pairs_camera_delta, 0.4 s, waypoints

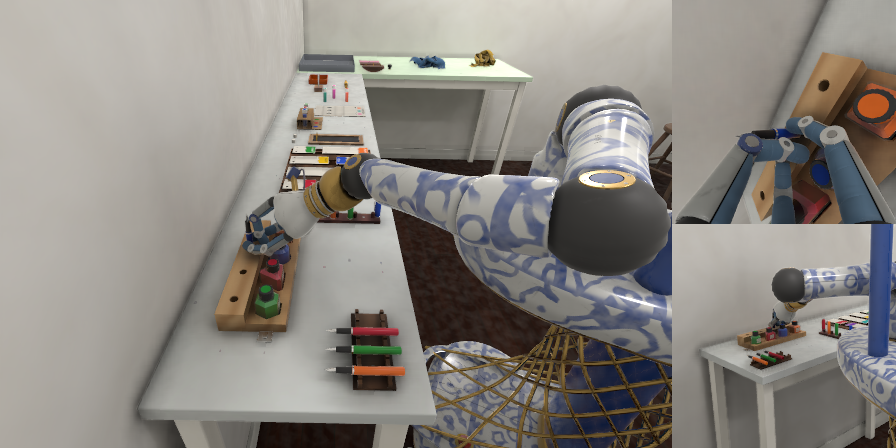R -161 26 679, -82 41 39, 55 75 37, 15, tips 0 20 121, 12 5 147, -12 5 147. Base. Camera 471, 2 -83 -56

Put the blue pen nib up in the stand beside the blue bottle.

position x=+0 y=+0 z=+0 grip=+14 thumb thumb_x=+0 thumb_y=+0 thumb_z=+0 index index_x=+9 index_y=+6 index_z=-1 middle middle_x=-9 middle_y=+6 middle_z=-1 | base forward=+0 left=+0 turn_left=+0.0
